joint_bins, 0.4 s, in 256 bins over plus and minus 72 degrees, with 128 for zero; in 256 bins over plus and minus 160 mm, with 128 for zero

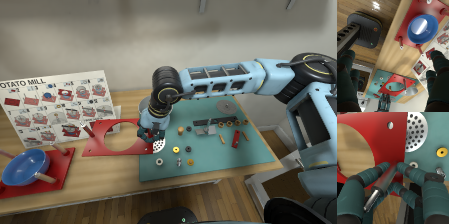R joints 98 30 -94 117 -85 71 4, 375 13 1013, 3 29 -96, -12 -95 -29, 7, tips 19 -10 131, 19 13 130, -19 5 130, -19 -4 130. L joints 93 116 -59 113 -63 116 28, 248 472 1162, 8 -22 -97, 93 36 0, 112, tips 19 66 131, 19 -66 131, -19 -66 131, -19 66 131. Torso joints 715. Base. Camera 130 -14 1412, 64 -11 -76, -17 -99 0

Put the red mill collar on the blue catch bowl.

128 128 128 128 128 128 128 0 128 129 127 128 128 129 128 128 128 128 128 128 128 128 128 128 128 128 129 255 128 128 128 128 128 128 128 128 128 128 128 128 128 129 210 132
